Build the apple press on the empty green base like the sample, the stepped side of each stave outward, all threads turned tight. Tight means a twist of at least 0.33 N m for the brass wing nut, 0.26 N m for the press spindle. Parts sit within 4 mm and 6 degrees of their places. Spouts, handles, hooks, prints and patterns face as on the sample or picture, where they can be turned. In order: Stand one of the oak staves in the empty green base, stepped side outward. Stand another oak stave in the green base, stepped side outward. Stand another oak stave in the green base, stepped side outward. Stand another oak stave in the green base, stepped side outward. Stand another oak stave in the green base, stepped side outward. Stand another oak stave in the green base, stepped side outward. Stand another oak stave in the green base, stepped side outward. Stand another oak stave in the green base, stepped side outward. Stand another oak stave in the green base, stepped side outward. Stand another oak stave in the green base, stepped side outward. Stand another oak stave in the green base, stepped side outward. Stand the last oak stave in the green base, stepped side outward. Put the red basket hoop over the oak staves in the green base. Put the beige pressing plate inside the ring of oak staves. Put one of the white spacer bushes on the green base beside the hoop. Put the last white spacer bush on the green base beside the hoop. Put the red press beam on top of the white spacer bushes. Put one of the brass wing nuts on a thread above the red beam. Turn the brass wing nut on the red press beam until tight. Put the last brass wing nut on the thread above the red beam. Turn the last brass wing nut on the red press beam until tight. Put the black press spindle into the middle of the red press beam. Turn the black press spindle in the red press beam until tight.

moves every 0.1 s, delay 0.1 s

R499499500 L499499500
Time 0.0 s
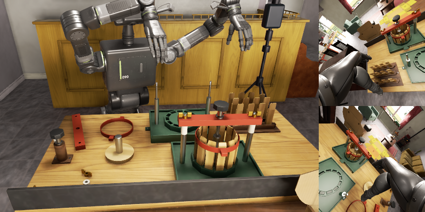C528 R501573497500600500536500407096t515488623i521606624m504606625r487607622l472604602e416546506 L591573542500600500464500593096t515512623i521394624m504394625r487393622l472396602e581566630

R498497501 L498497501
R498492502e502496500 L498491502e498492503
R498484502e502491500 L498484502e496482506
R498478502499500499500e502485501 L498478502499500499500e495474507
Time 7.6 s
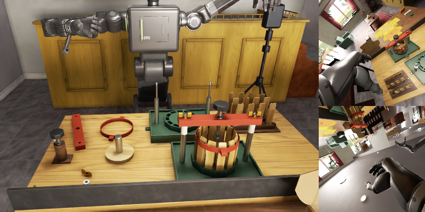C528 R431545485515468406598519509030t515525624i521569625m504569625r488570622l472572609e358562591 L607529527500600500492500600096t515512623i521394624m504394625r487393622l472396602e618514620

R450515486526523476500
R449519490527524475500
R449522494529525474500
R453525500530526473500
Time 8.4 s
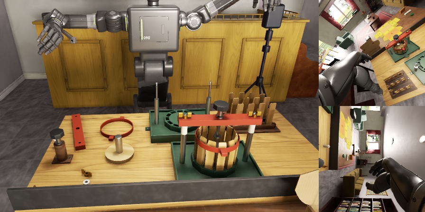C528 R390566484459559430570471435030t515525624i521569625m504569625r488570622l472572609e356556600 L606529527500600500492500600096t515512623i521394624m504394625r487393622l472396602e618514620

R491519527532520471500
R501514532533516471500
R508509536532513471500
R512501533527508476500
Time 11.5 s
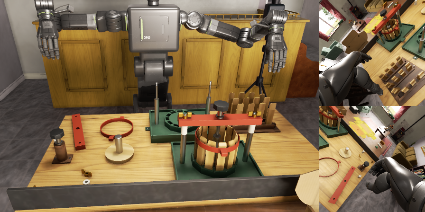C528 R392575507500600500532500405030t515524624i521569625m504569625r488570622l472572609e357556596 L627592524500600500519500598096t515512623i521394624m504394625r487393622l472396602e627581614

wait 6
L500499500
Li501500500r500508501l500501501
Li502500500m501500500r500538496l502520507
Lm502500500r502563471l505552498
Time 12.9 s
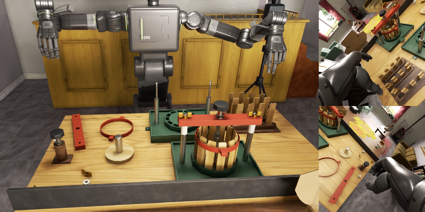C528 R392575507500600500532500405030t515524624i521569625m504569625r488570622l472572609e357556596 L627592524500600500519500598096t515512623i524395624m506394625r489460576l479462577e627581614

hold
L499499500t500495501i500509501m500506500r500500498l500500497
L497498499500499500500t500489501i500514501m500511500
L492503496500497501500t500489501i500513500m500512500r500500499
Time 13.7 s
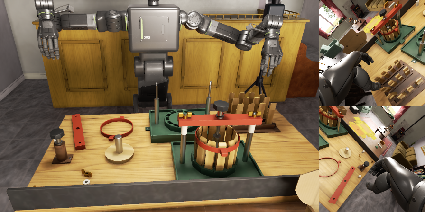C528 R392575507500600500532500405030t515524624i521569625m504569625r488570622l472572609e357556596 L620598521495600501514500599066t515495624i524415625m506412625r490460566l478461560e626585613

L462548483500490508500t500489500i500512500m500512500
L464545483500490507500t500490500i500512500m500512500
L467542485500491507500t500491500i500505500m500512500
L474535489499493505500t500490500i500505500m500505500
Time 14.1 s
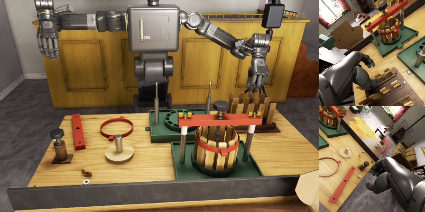C528 R392575507500600500532500405030t515524624i521569625m504569625r488570622l472572609e357556596 L605618514484599500499500600037t515481624i524431626m506427625r490460566l478461560e620597610

L485529494499496503500t500497500m500505500
L495518498t500496500
L500508500t500497499i499503499m500503499
L501501500t501486496i499507498m500506497r500499498l501499498
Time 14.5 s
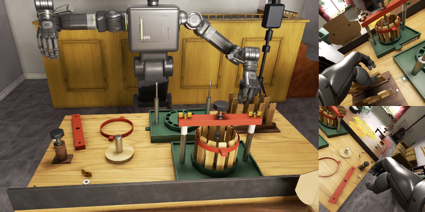C528 R392575507500600500532500405030t515524624i521569625m504569625r488570622l472572609e357556596 L597630510479598499493500600023t515474624i524436626m506435626r490460566l478461560e615604610

Lt500499500i500501500m500501500r500499500l501500500
Lt500493498i500503499m500503499r500500499l500500499
L500501500t499505502i500496501m500497502r500500501l500500501
L501508500i500497501
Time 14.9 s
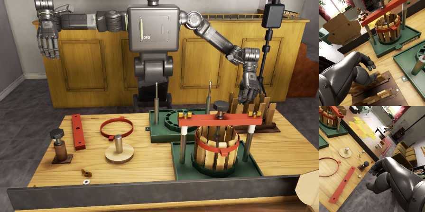C528 R392575507500600500532500405030t515524624i521569625m504569625r488570622l472572609e357556596 L598630510480598498493500600013t515467623i523439625m506438624r490459565l479461559e615605610

L501516501500499500500r500500501
L500518501
L500515500t500497500i500503500m500503500
L501508500t500494500i500505500m500506500
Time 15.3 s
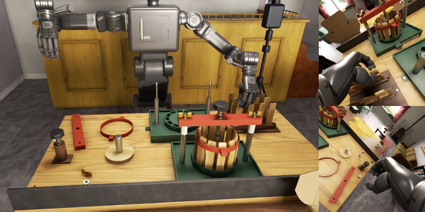C528 R392575507500600500532500405030t515524624i521569625m504569625r488570622l472572609e357556596 L598635511479598498492500600019t515470624i523436626m506436626r490460566l479461559e613607611

Li500506500
L500500500t500495500i500506500m500506500
Lt500496500i500506500m500506500
Lt501500500i500506500m500506500
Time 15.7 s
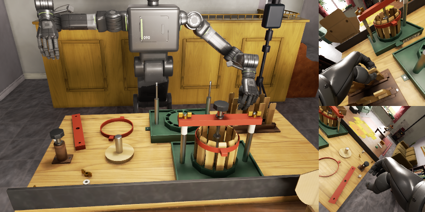C528 R392575507500600500532500405030t515524624i521569625m504569625r488570622l472572609e357556596 L598638511480598498492500600007t515464625i524442626m506442626r490460566l479461559e613607612

Lt501495498i500503499m500502498
Lt501488496i499503498m500503497r500500497l500500498
L500499500t502482494i499504497m500504497l501500497
L501493500t501484495i498506497m500506497r500500497
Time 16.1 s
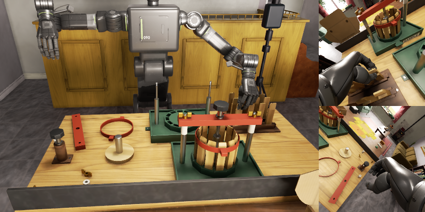C528 R392575507500600500532500405030t515524624i521569625m504569625r488570622l472572609e357556596 L598638511480598498492500600005t515464624i524445626m506444625r490460565l479461559e613607612

L501485500i498508497m500507497r500500497l501499497
L500475499500501500500r500500497
L498468499500504500500r500500497l500500498
L493466498500511500500r500500497l500500498
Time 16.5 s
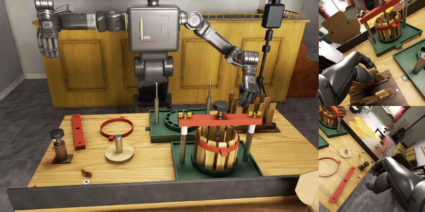C528 R392575507500600500532500405030t515524624i521569625m504569625r488570622l472572609e357556596 L598633511480598498492500600004t515463624i524444625m507444625r490460561l479460555e614605611

L487469498500518500500
L479479496500529501500t502486495r500499497l500499498e499494475
L472490495500539501500e493498467
L468496493500544501500e488499460
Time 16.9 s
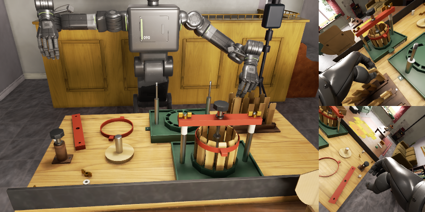C528 R392575507500600500532500405030t515524624i521569625m504569625r488570622l472572609e357557596 L592621510480598503518500598004t515463624i524444625m507444626r490460558l479460553e616601604

L467498493500546500500r499499499l500499499e484497456
L466499494500546500500e480496453
L466498494500546500500
L466498495499546501500r500498499
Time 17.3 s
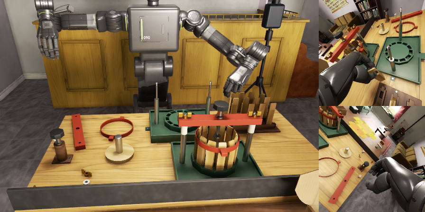C528 R392575507500600500532500405030t515524624i521569625m504569625r488570622l472572609e357557596 L579620508486598516574500568004t515463624i524444625m507444626r490458556l478458551e610600586

L465498495499547501500e475481453
L465499495500547500500e479469455
L466498495500546500500e477464456
L466498496500546501500e472463458
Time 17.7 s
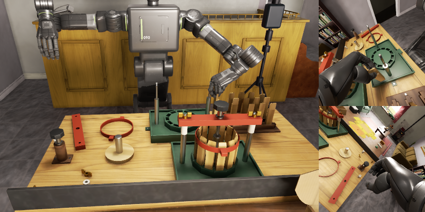C528 R392575507500600500532500405030t515524624i521569625m504569625r488570622l472572609e357556596 L565619505498598521600501507004t515463624i524444625m507444626r490457556l478458551e600592566

L466498497500547501500e465464461
L467498497500546500500e459465464
L467499497500546500500e454465468
L467499498500545501500e452462472
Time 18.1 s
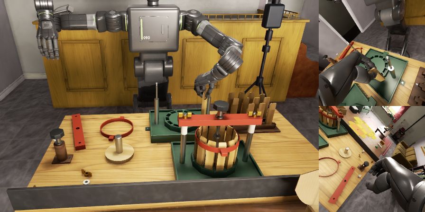C528 R392575507500600500532500405030t515524624i521569625m504569625r488570622l472572609e357557596 L551619503511598519583502444004t515463624i524444625m507444626r490457556l478458551e586577549

L468499498500545501500e449461478
L469498498500545500500e445463483
L469498498500546500500e443471487
L469499498500546500500e448477494
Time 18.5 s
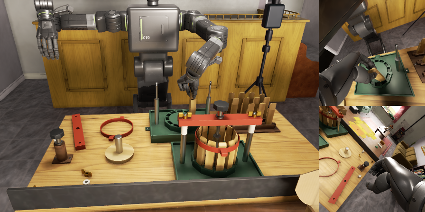C528 R392575507500600500532500405030t515524624i521569625m504569625r488570622l472572609e357556596 L537619501519598509532502405004t515463624i524444625m507444626r490457556l478458551e565562539

L471499498500544500500e456486497
L476501499500537500500e469493500
L482504499500528500500e479500501
L490509500500517500500e487508500
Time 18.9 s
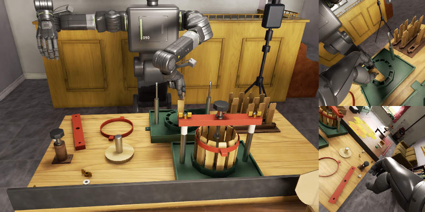C528 R392575507500600500532500405030t515524624i521569625m504569625r488570622l472572609e357556596 L525619499521598496472502404004t515463624i524444625m507444626r490457556l478458551e547555538

L496513501500508500500e494515500
L499510501e496512500
L501505501e497504500
Le498500500
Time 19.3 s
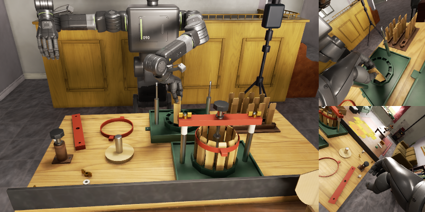C528 R392575507500600500532500405030t515524624i521569625m504569625r488570622l472572609e357557596 L522623499520598493457503410004t515463624i524444625m507444626r490457556l478458551e544559538

hold
hold
L502500502500500502500
L502500503499499503500
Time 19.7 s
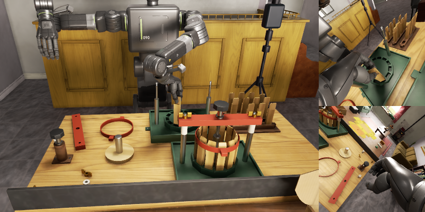C528 R392575507500600500532500405030t515524624i521569625m504569625r488570622l472572609e357556596 L522623499520598493457503410004t515463624i524444625m507444626r490457556l478458551e544559538

L502502503e507505500
L501504502e501508500
L501506501e497509500
L501505501
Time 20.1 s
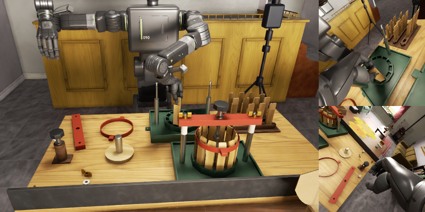C528 R392575507500600500532500405030t515524624i521569625m504569625r488570622l472572609e357556596 L522625499518598492458501409004t515463624i524444625m507444626r490457556l478458551e547560538

L501505501
L501505501
hold
hold
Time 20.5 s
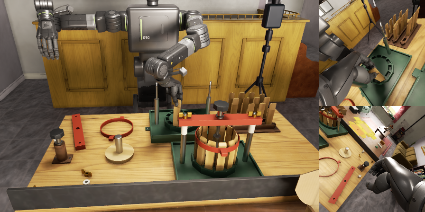C528 R392575507500600500532500405030t515524624i521569625m504569625r488570622l472572609e357556596 L522627499518598493458501409004t515463624i524444625m507444626r490457556l478458551e547562538

hold
hold
L501499502
L502499503i499507498m499508496
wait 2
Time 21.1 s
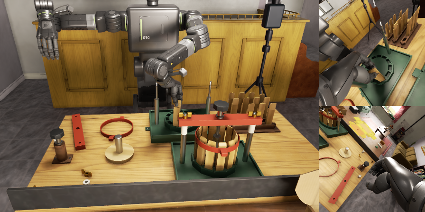C528 R392575507500600500532500405030t515524624i521569625m504569625r488570622l472572609e357556596 L522628500518598493458501409004t515463624i524444626m507444626r490457556l478458551e547562538

hold
L500504501e498508501
L501509501e496513500
L501511502e497513501
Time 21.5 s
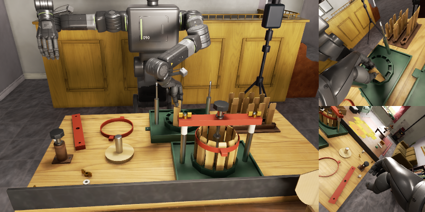C528 R392575507500600500532500405030t515524624i521569625m504569625r488570622l472572609e357557596 L522628500518598492458501409004t515463624i524444626m507444625r490457556l478458551e547563538

L501508501t501489497i499505498m499506498e497509501
Lt500496499i500502499m500502499
L501500501t500501500i500499500m500499500
Lt500501500i500499500
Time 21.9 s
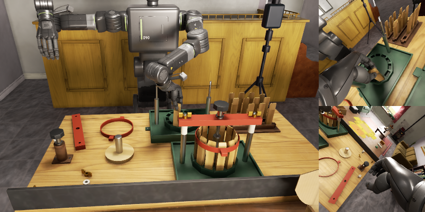C528 R392575507500600500532500405030t515524624i521569625m504569625r488570622l472572609e357557596 L522632500518598493458501409004t515463624i524444626m506444626r490457556l478458551e547567538

Lt500502500i500498500m500498500
Lt500502500i500497500m500498500
Lt500505500i500493500m500495500r500501501l500501501
Li499494500m500494500r500501502l500500503
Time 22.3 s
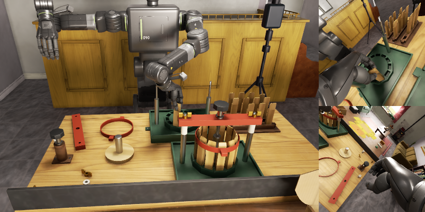C528 R392575507500600500532500405030t515524624i521569625m504569625r488570622l472572609e357557596 L522632500518598493458501409010t515466625i524441626m507441626r490457556l478458551e547567538

Lr500502506l500501504
Lr500501504l501503504
Lt500501500r500503504l501502504
Lr500502504l501501504
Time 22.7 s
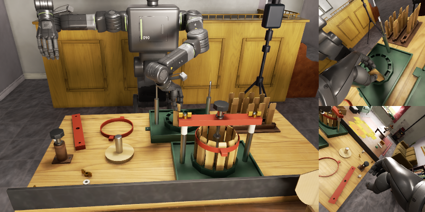C528 R392575507500600500532500405030t515524624i521569625m504569625r488570622l472572609e357557596 L522632500518598493458501409019t515470625i523436626m507435626r490459561l478461556e547567538

L501498501
L501490501
L502479501r500499501e502483498
L504470501500496501500r500499501e503472497
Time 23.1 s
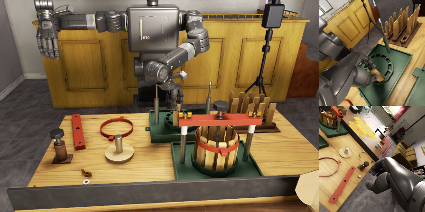C528 R392575507500600500532500405030t515524624i521569625m504569625r488570622l472572609e357557596 L522630500518598493458501409020t515470625i523435626m507435626r490461565l479461559e547567538

L508466501500491501500r500499501e505468498
L516472500500481501500e512479500
L525482498500471501500r500500501e518490501
L534493497501461502500e527503502
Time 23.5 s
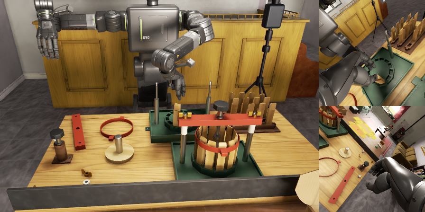C528 R392575507500600500532500405030t515524624i521569625m504569625r488570622l472572609e357556596 L526618499518598496476500403020t515470625i523435626m507435626r490460566l479461559e551556538

L539500497500456503500e538507504
L542505498500453503500e546509508
L541504498499452503500e550504511
L541503498498452502500
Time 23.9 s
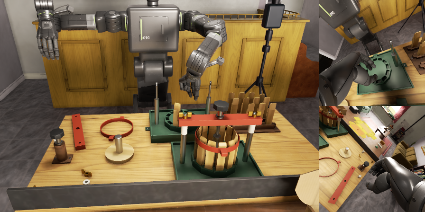C528 R392575507500600500532500405030t515524624i521569625m504569625r488570622l472572609e357557596 L542618498514599506538501407020t515470625i523435626m507435626r490460566l479461559e566557539

L541503499498452502500
L540504501498452502500
L539504504498452502500e561499536
L538504508497452501500
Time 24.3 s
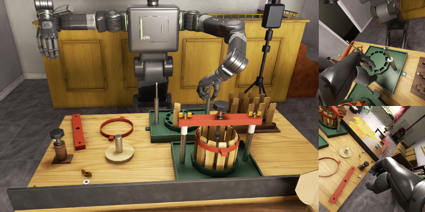C528 R392575507500600500532500405030t515524624i521569625m504569625r488570622l472572609e357557596 L558620498505599510589500453020t515470625i523435626m507435626r490460566l479461559e590559549

L535503513497453500500
L533503519497453500500e555496561
L532503523497453500500e548492565
L531504526497452499500e540493567
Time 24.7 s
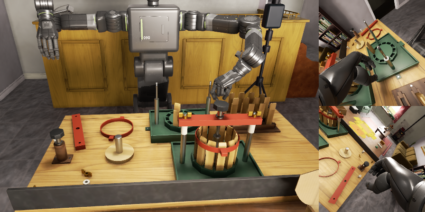C528 R392575507500600500532500405030t515524624i521569625m504569625r488570622l472572609e357557596 L572622503499600508598500520020t515470625i523435626m507435626r490460566l479461559e614557570

L529504528497452499500e531494566
L526504527498455499500
L524503525498458499500
L522504523499461499500
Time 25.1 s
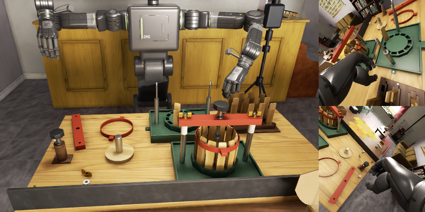C528 R392575507500600500532500405030t515524624i521569625m504569625r488570622l472572609e357555597 L584624514497600503565499576020t515470625i523435626m507435626r490460566l479461559e627554597

L521503522499461499500
L521503520499462498500
L520503518499465498500
L518504515500470498500
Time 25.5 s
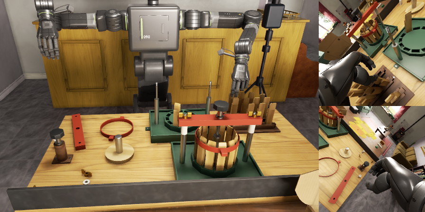C528 R392575507500600500532500405030t515524624i521569625m504569625r488570622l472572609e357556597 L593626523499600500517500599020t515470625i523435626m507435626r490460566l479461559e630556614

L512509510500481499500
L506513504500491499500
L502510501501497500500
hold
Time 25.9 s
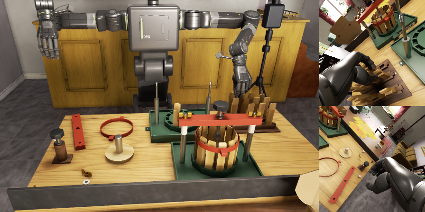C528 R392575508500600500532500405030t515524624i521569625m504569625r488570622l472572609e357556597 L597630527500600500493500600020t515470625i523435626m507435626r490460566l479461559e631557618

hold
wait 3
L500500499
L500500498
hold
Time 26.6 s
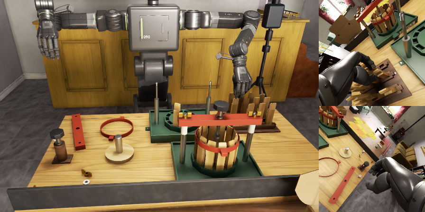C528 R392575507500600500532500405030t515524624i521569625m504569625r488570622l472572609e357556597 L597630527500600500493500600020t515470625i523435626m507435626r490460566l479461559e631557618

hold
hold
L499509499
L498517499
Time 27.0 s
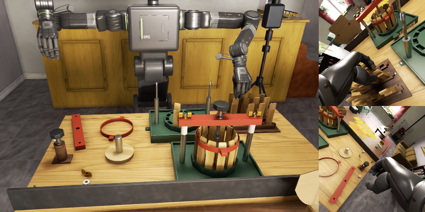C528 R392575507500600500532500405030t515524624i521569625m504569625r488570622l472572609e357556597 L597630527500600500493500600020t515470625i523435626m507435626r490460566l479461559e631557617

L499519499
L500515499t500497500i500504500m500504500
L500509500t500494500i500507500m500506500
Lm500506500
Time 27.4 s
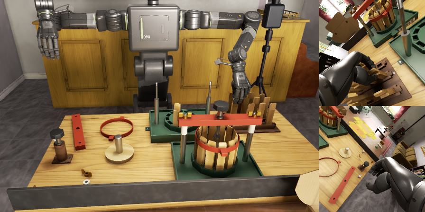C528 R392575507500600500532500405030t515524624i521569625m504569625r488570622l472572609e357556597 L596638526500600500493500600016t515469625i524437626m507437626r490460566l479461559e630558614

Lt500495499i500507499m500507499
Lt500495499i500507499m500506499
Lt500499500i500506500m500506500
Lt501495499i499502499m499502499r500500499
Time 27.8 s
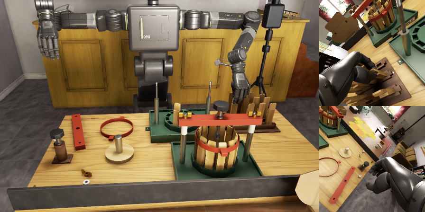C528 R392575507500600500532500405030t515524624i521569625m504569625r488570622l472572609e357556597 L596638527500600500493500600006t515465625i524445626m507444626r490460566l479461559e630558614

Lt501488496i499503498m499503497r500500497l500499498
L501499500t502483494i499504497m499504496l501500497
L501493499m500506497r500500497l501500497
L500486498500501500500i498508497m500507497r500500497l501500498
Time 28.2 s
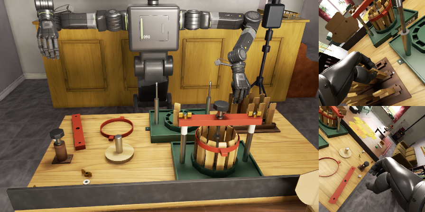C528 R392575507500600500532500405030t515524624i521569625m504569625r488570622l472572609e357556597 L596638526500600500493500600004t515463624i524444625m506444625r490460563l479461557e630558614

L497479496500505500500r500500497l500500498
L494477493500510500500t501487496r500500497l500500498
L488481487500520500500
L483489480500530500500r500499497l500499498
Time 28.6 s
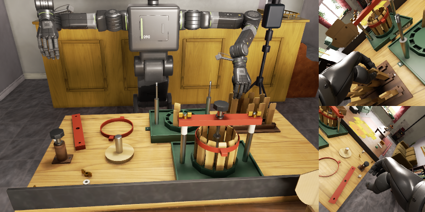C528 R392575508500600500532500405030t515524624i521569625m504569625r488570622l472572609e357556597 L595630524500600500503500600004t515463624i523444625m507444625r490460560l479461554e630557615

Re500501500 L480493475500536500500e496492470
L480495475500537500500e494492465
L480495474499537500500r499499498l500499498e492497462
Re500503497 L478495474500539500500e489507459
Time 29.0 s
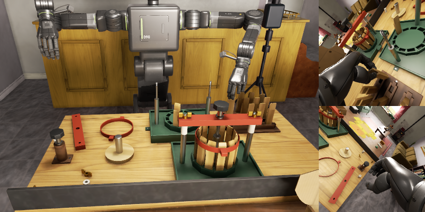C528 R392575507500600500532500405030t515524624i521569625m504569625r488570622l472572609e357556597 L587627514500600501551499586004t515463624i523445625m507444625r490459558l479460553e629555604

L477495474500541500500
L474494474500544501500r500498499l500499500
L471494474499546502500
L469493478499547501500
